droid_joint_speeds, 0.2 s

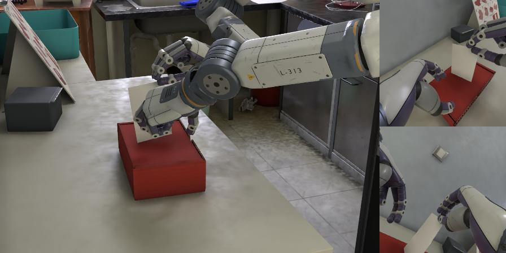R joints 40 15 -95 101 -58 -93 96, 510 35 973, 86 -1 -50, 50 -1 86, 0, tips 12 42 123, 21 58 125, 6 56 126, -10 43 56, -21 42 51. L joints 53 54 -80 98 91 -27 11, 517 133 910, -20 -49 -85, -89 45 -5, 56, tips 15 -11 124, 23 -82 125, 6 -82 125, -9 -40 66, -21 -39 60. Torso joints 788. Base. Camera 733 1047 1311, -24 -89 -39, -96 27 0

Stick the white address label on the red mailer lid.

[0.00, -0.01, 0.00, 0.00, -0.01, -0.01, -0.01, 1.00, 0.000, 0.000, 0.000, 0.000, 0.000, 0.000, 0.000, 0.000, 0.000, 0.000, 0.000, 0.000, 0.000, 0.000, 0.000, 0.22, -0.20, 0.14, -0.14, 0.34, -0.55, -0.96, 0.63, 0.000, -0.024, 0.000, 0.000, 0.027, 0.000, 0.000, 0.029, 0.001, 0.000, 0.000, 0.000, 0.000, 0.000, 0.000, 0.000, 0.000, 0.000, 0.00]
